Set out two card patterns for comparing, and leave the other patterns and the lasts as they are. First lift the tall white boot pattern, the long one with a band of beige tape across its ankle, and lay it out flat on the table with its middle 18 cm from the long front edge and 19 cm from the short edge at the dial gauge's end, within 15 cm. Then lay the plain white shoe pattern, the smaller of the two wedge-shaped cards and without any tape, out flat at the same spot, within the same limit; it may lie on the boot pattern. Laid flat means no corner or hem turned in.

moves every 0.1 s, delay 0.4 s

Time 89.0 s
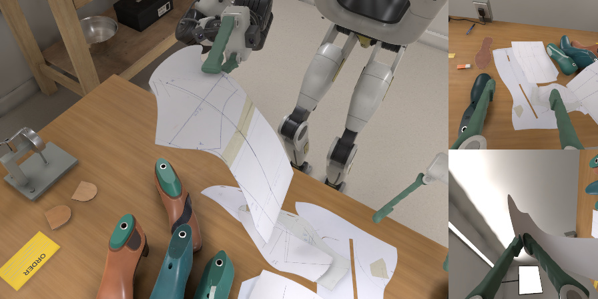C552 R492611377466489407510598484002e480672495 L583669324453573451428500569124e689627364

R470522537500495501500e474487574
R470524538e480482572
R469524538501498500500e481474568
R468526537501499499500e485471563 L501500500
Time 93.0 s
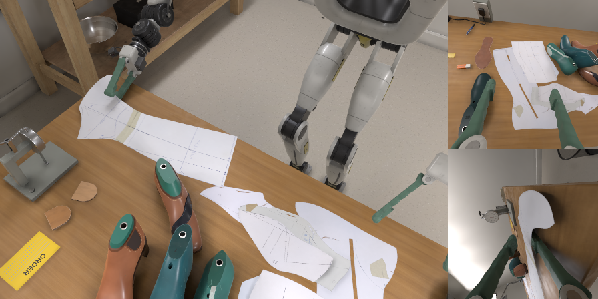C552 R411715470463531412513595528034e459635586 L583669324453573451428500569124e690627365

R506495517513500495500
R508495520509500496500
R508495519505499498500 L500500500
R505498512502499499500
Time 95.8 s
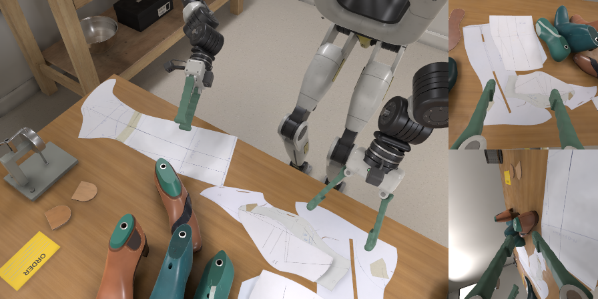C552 R473695420475540412511592539040e464664563 L557688343464584460426500567124e654613355

R547504470498496500500 L484515507502500498500
R546503470497496501500 L485516504
R547504471497496501497 L487517502501500499500
R546505471497496501500e531515468 L489517500
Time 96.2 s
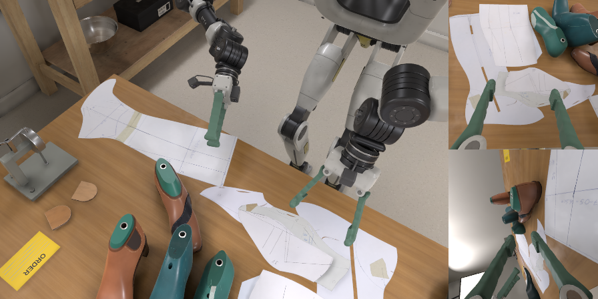C552 R490696409479537409509593536038e477680549 L550693347467587463426500567124e642611356

R544506470497497500500e529511468 L490516498501500500500
R539508470498497500500 L492517496
R535511470498498500500 L493516494
R530515471498498500500 L494516494
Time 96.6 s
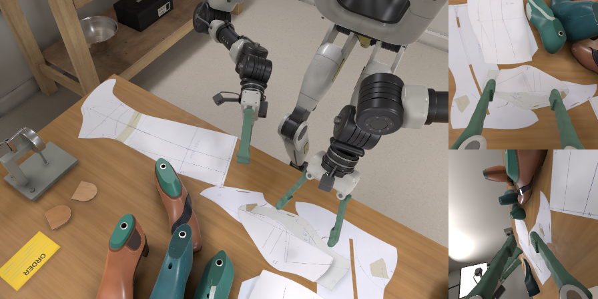C552 R510697395484533407506594533034e492690535 L543700350469589465426501567124e634615357

R526517472 L494515494
R520518472499500500500 L494513495
R518519473498500500500 L495511496
R514517478 L497510497
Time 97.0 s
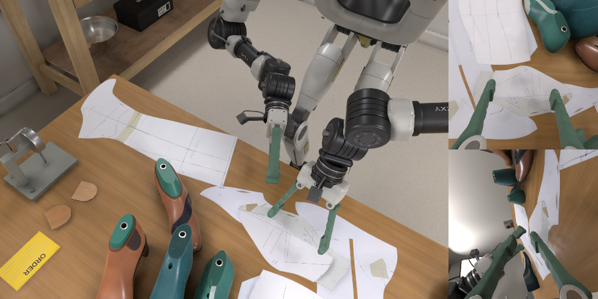C552 R530701380488529405504596529033e504694522 L539708349470589466426500567124e630619359

R511513484 L497507497
R506507491 L498504498
hold
hold
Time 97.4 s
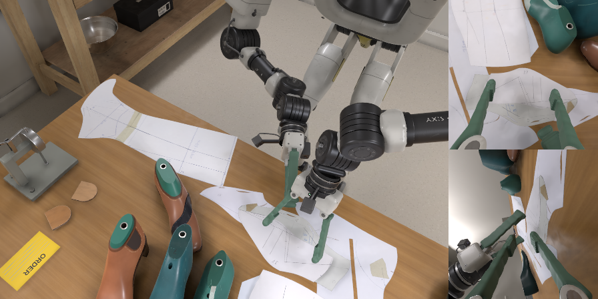C552 R539709368489526404503596526033e514695511 L536714347470589466426500567124e629623360

hold
hold
L501505500
L501510501500501500500
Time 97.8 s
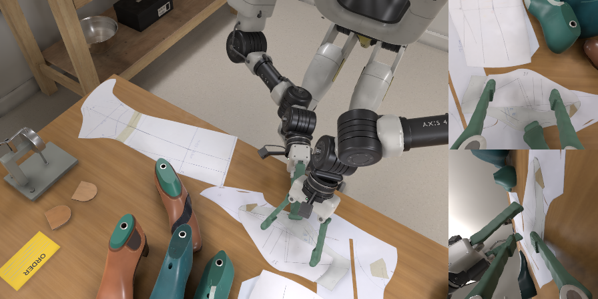C552 R542713363489526404503597526033e518694507 L535716346470589466426500567124e628624360

L501513501
L501512500500501500500
L501508500
hold
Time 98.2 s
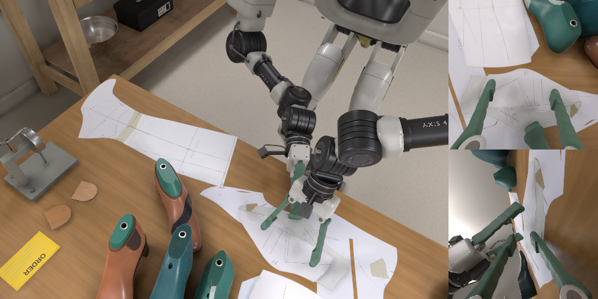C552 R542713363489526404503596526033e518694507 L535717346470589466426500567124e628624360

hold
L501503500500500499490
L501503500500500499490
L501503500500500500490
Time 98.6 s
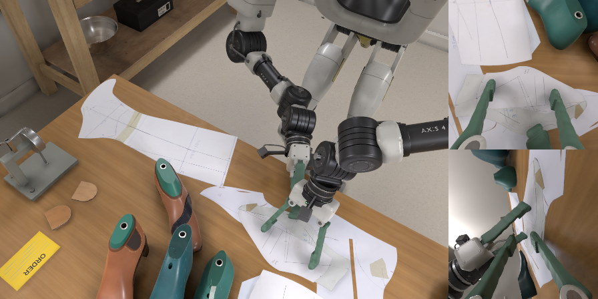C552 R542712363489526404503596526033e517694507 L536720346469589467427500568124e629627361

hold
L501504500500500499490
hold
hold
hold
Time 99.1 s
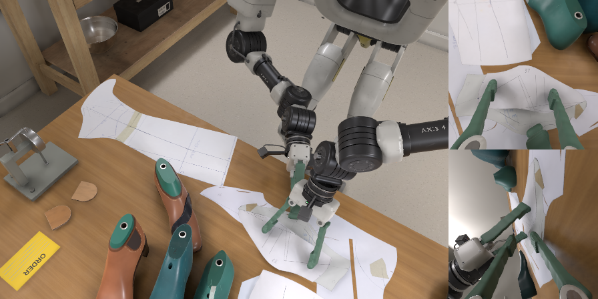C552 R542712363489526404503596526033e517694507 L536720346469589467427500568115e629627360

hold
hold
L501505500500500500494
hold
hold
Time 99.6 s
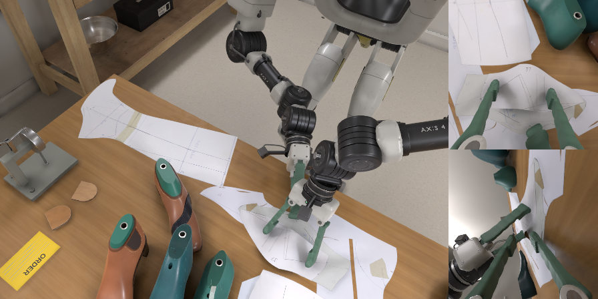C552 R542712363489526404503597526033e518694507 L535720346469589467427500568109e629626361

L501505500
hold
hold
R500502491
R501503483499501501500
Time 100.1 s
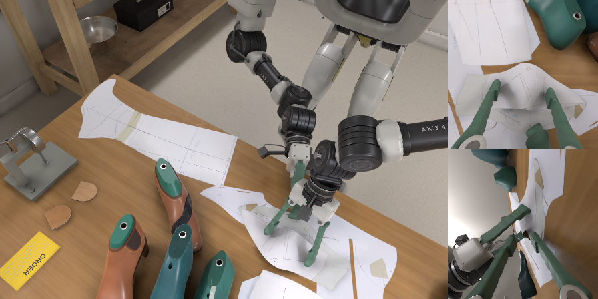C552 R542712363489526404503597526033e518694507 L536720346469589466427500568104e629627360

R500503480
R500502481
R498501480
R498501480
R497500482
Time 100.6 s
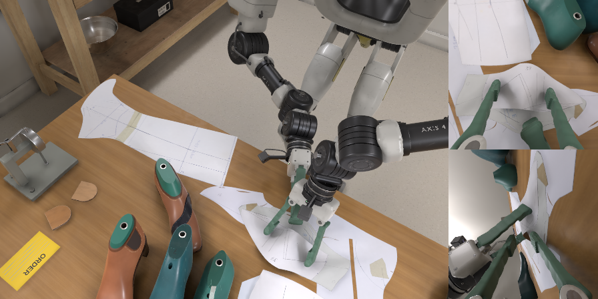C552 R542713360488525404503597525033e519693504 L536720346469589466427500568104e629627360

R498500485 L501504500500500499507
R499501491 L501495500
L502483499500500500518e501487497
L503468497
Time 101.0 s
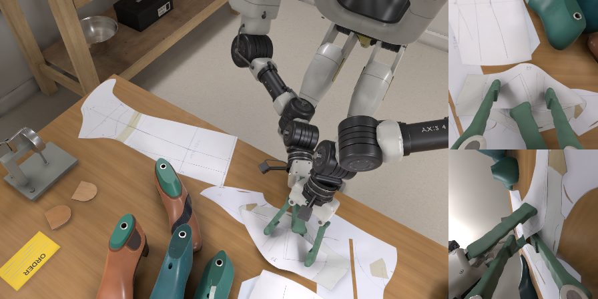C552 R541713350488525404502597525033e521691496 L536720346469589466427500568104e629627360

R500500501500500500467 L509461496499500501503
L519461492497500503500
L530466486495501504500
L537470482494501505500
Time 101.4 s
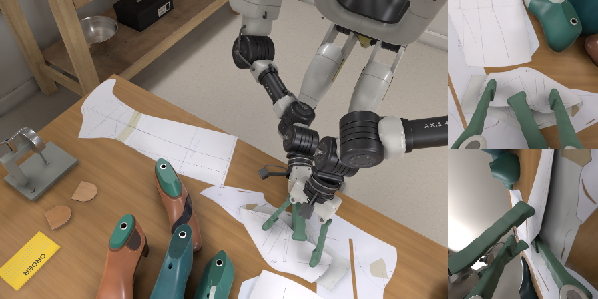C552 R541713347488525404503597525033e522689493 L536715346469589466427500568121e629624360

L538472482494500505500
L539473483494500505500
L537473482494501506500e555489504
R500500500 L535476483495501505500
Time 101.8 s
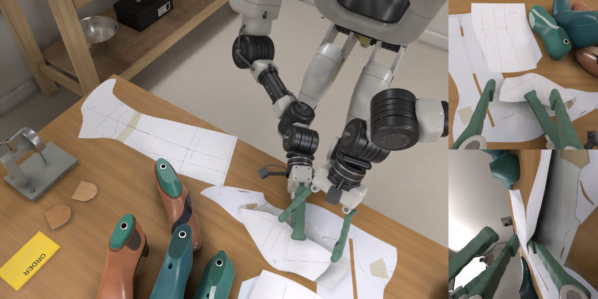C552 R541714347488525404503597525019e522689493 L544701342465586463427500568124e640616356

R500498500 L532479485495501504500
R499488500499500500500 L524483489496500504500
R498477501497500500500 L517488492497500503500
R493466507495501500500 L509494496
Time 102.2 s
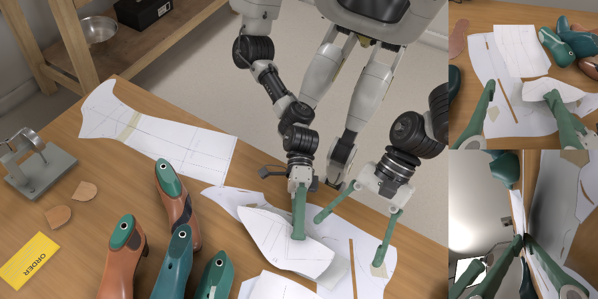C552 R541714347488525404503597525001e522689493 L560689334458579455428500569124e664612355

R487461514494502500500
R482463520495502501500
R480467522495502501500e479503517 L499500500
R483475518496502500500
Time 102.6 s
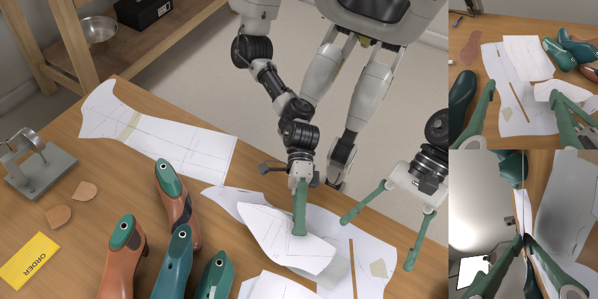C552 R540707348488522403502597522001e521690493 L571681329453573451428500569124e680610359

R488482513497501500500
R494490507
hold
hold
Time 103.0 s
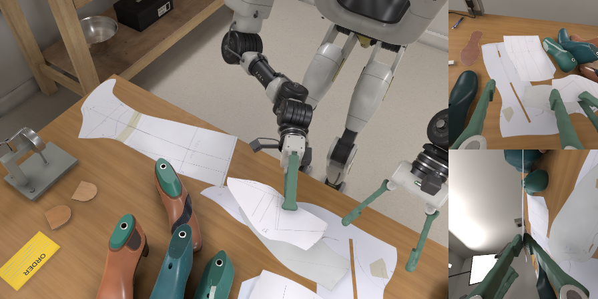C552 R533691357485516402502599515001e514691500 L572681329453574451428500569124e682610359

hold
hold
hold
hold
hold
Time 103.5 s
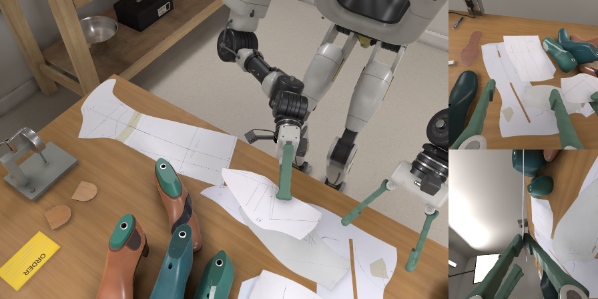C552 R531688359484514402502599514001e510691503 L571681329453574451428500569124e681610359

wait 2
R491499509
R482498518500501500500
R472497528
R466495534
R462495538
R460495539500501500500e465493541
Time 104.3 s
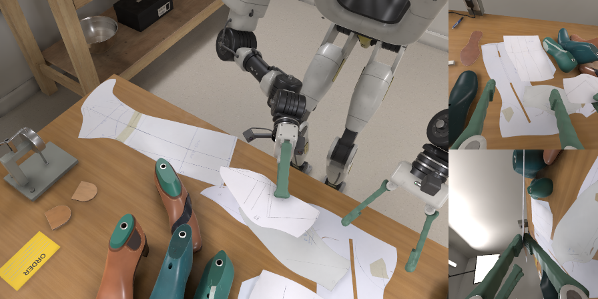C552 R528688362484514402502599514001e509692505 L572681328453574451428500569124e681610359

R460496540e465489542
R460496539499501500500e466486543
R459496538499501499500e467482543
R458498538500502499500e468478543
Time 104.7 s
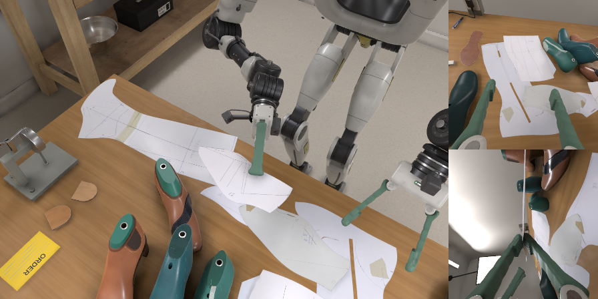C552 R514686377483514402502599514001e498692519 L572681329453574451428500569124e681610359

R457499537
R457502536500501500500
R455503535500501500500
R455504534501502500500
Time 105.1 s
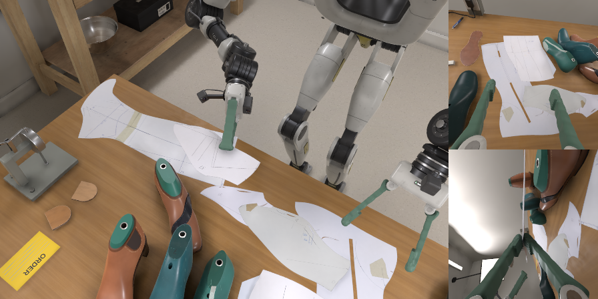C552 R497684394482514403503599514001e483686538 L572681329453574451428500570124e681610359

R454505533
R454506532501502500500
R453508531501502500500e482464527
R454508530501502500500e484465523
